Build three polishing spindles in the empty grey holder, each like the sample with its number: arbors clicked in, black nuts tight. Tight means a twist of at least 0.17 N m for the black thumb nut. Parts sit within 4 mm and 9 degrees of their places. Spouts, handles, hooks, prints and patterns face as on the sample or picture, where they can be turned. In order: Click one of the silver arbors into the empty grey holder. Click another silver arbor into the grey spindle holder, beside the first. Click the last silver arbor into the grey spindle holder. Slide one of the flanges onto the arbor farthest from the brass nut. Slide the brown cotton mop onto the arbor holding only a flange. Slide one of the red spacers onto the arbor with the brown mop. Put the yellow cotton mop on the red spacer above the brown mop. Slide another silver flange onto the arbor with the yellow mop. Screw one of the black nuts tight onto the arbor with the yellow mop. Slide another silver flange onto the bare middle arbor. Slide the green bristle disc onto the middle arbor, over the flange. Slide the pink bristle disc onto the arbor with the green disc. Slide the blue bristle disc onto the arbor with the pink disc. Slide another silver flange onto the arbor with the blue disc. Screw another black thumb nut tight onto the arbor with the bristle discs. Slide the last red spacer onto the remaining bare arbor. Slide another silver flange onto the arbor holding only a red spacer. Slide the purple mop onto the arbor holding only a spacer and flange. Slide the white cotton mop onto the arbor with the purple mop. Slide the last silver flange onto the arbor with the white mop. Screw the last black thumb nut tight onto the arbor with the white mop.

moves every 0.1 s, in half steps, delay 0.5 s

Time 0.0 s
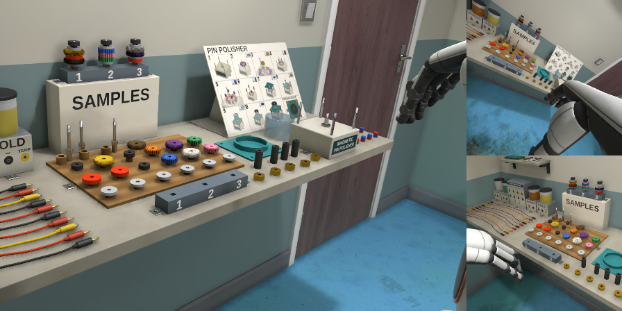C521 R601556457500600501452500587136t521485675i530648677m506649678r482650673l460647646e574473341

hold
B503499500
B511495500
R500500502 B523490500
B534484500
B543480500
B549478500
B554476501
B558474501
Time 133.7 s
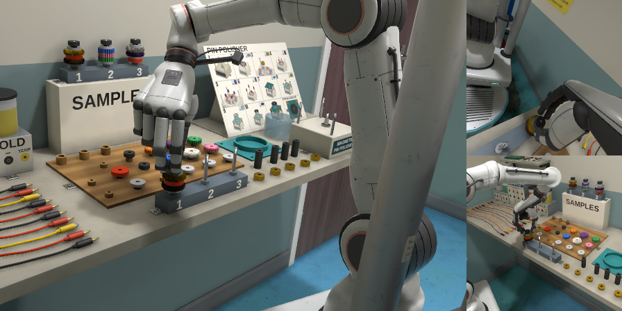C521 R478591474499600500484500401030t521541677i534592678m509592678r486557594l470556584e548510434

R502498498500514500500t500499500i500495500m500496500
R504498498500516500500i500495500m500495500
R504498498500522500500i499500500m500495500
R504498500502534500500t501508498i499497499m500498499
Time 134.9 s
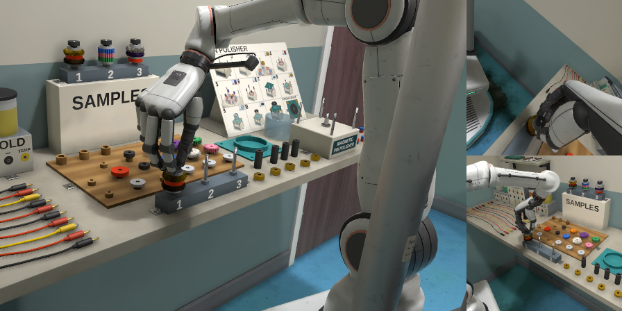C521 R478592475501600500433500426017t520546676i534584678m509583678r486557590l470556581e561505423

R504498496502558500500t509536486r500501496l500501497
R502500496502554500500
R502500498502552498500
R502500496502548498500i495481493r499502498l500501498
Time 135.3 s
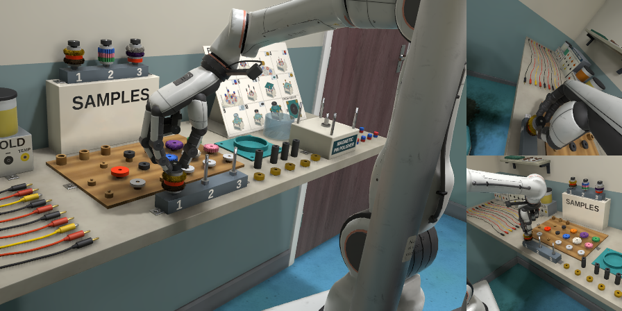C521 R478592475501600499402500481016t518546676i535583678m509583678r486557586l470557577e574505407

R502500496502544498500
R502500496502544498500
R502500498500544498500
R502500498500544498500
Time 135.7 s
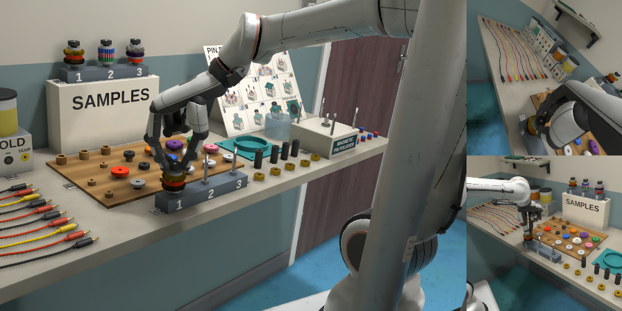C521 R479591475500600499403500524016t519547676i535584678m509583678r486558581l470558574e583506399

R500500498500544498500
R500500498500546498500
R500500498500546498500
R500500498500546498500
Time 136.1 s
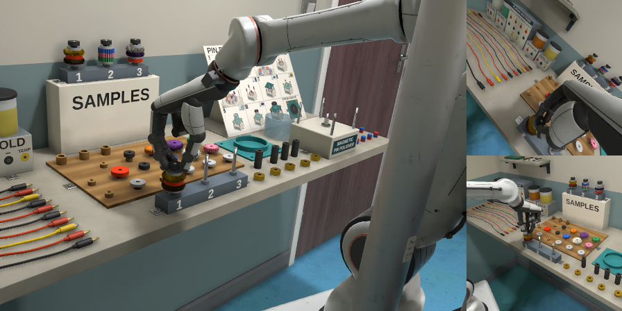C521 R479591475500600500417500555016t519546676i534584678m509583678r486560580l469559572e589508397

R500500498500552498500
R500500498500568498500
R500500500500578498500t508535486r500501499
R498498500500588496500
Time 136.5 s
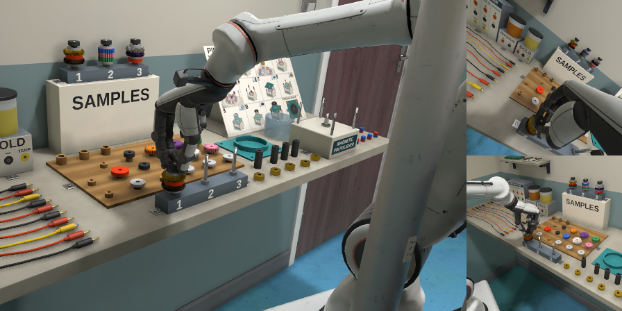C521 R479591475499600500440500580016t520546676i534584678m509583678r486560580l469559572e590508401

R498498500498598496500
R498498500498606498500
R498498502498610498500
R498498502498612498500
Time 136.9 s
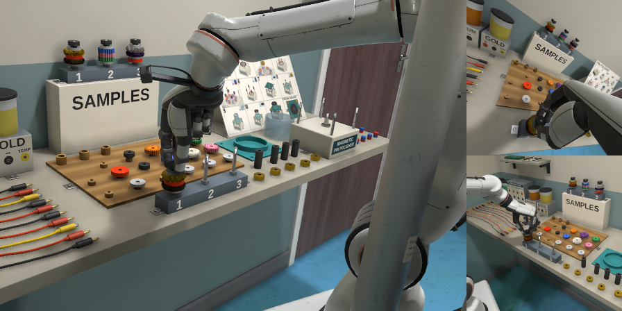C521 R479591474499600500481499598016t520546676i534584678m509583678r486560580l469559572e584506407

R498498504498612498500
R500498504500610498500
R500498504500612500500
R500498504500610500500
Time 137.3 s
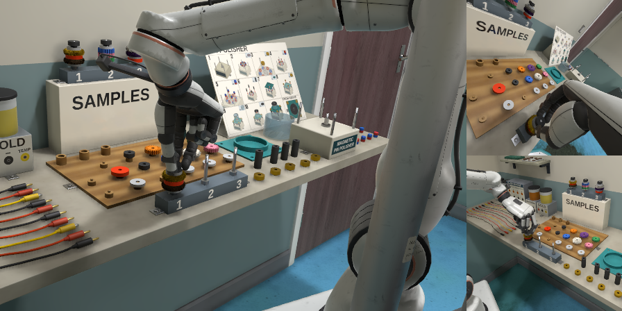C521 R479592474499600501553500585016t521546676i534584678m508582677r486561579l469559572e560505415

R501498506498612502500
R501498506500608502500
R504498504500598500500
R504498504500594500500
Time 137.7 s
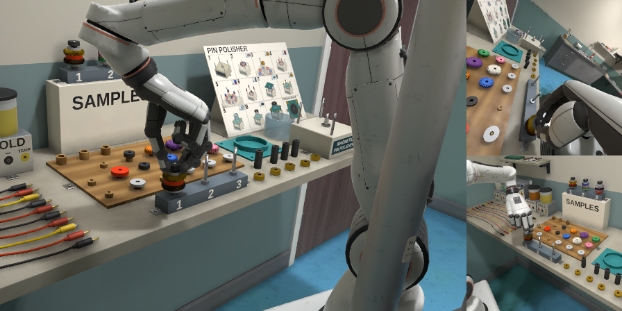C521 R479592473500600501598499517016t521546676i534584678m508582677r486561579l469559572e539511425

R504498504500588502500
R506498505502584502500
R506498503502570502500
R506498503502552502500
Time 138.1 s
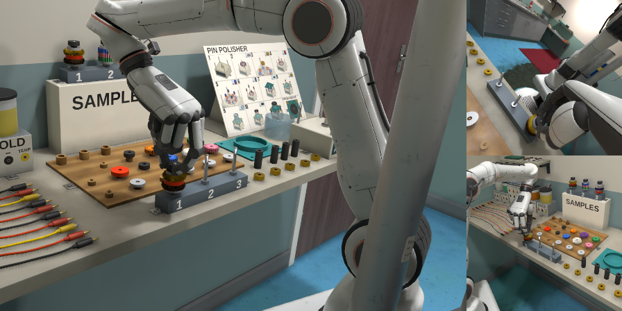C521 R478592473501600500580500440016t521546676i534584678m508582677r486561579l469559572e534515435

R506498503502528504500
R506498501502510502500i496479492
hold
hold
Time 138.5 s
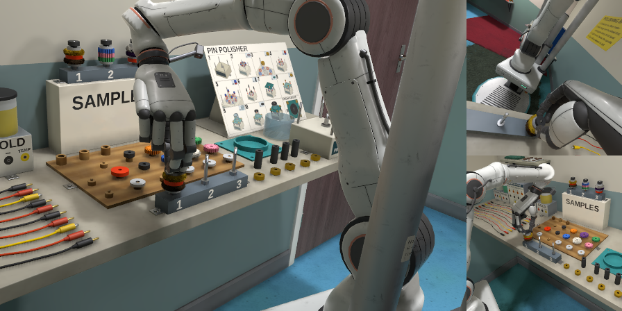C521 R478592474502600500529499404016t521546676i534584678m508582677r486561579l469559572e540513438

R504498498500500500500
hold
hold
hold
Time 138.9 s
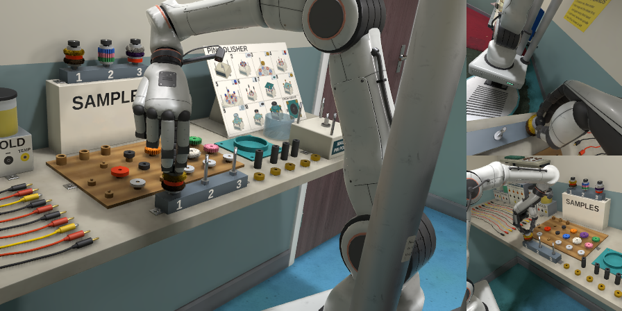C521 R477592474500600499511499401016t521546676i535584678m508582677r486561579l469559572e543512437

R506498501502494500500t505531489i496482493m500487493
R508498501502486500500t502513497i498492498m500494498
R508498501502480500500t500499500i500501500m499500500
R506498501502472500500t500499500m500501500
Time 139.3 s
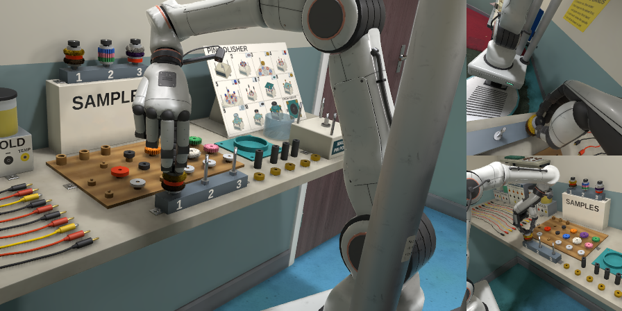C521 R477592474500600499511499401016t521546676i535584678m508582677r486561579l469559572e543512437

R506498501502456500500t500499500i500502500m500502500
R506498499500442498500t500499500i500502500m500503500
R504498498500428498500t501496500i500505500m500505500r500500501l500500501
R502500498500418498500t501495500i499506500m500508500r501496504l499499502
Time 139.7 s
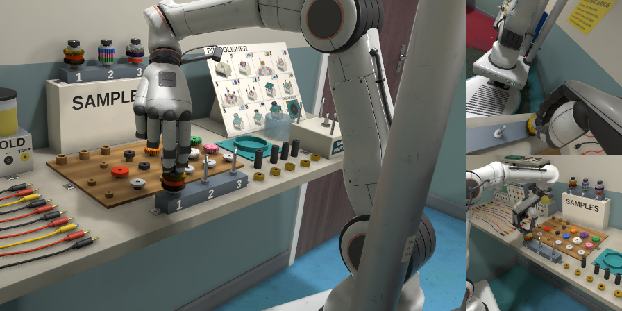C521 R478592474500600499520500402018t521545677i535585679m508582678r486561579l469559572e542513437

R502500498500406498500t501497500m501506500r501497509l500497508
R502498498500398498500t500501500i499501500r500498507l500498505
R504498498500392498500t500502500r499499504l502498507
R504498498502388498500r499500503l502499505
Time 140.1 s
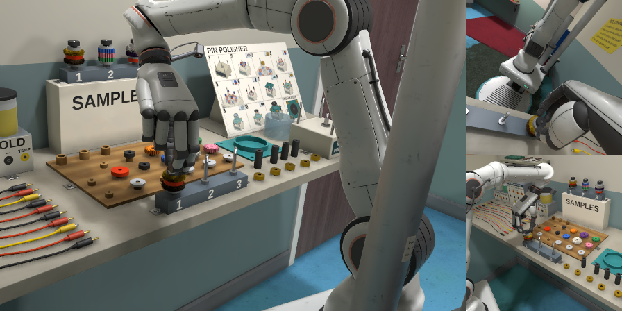C521 R478591474499600500558500419024t521542677i535588679m508586678r486561580l469559572e537514436

R504498500502390500500l502498504
R504496500502390500500r500500503l500500503
R504496500502392500500r500500503l500500502
R504498500502390500500r500500503
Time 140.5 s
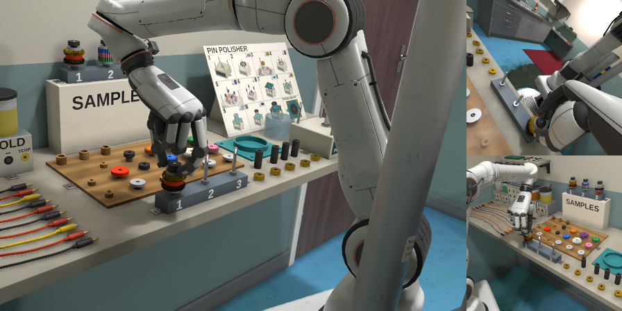C521 R478592474499600499598500481030t521540677i534592679m509592678r486557588l469557579e536512429

R502498500500390502500
R502498498500394502500
R502498498500394502500
R502498498500396504500
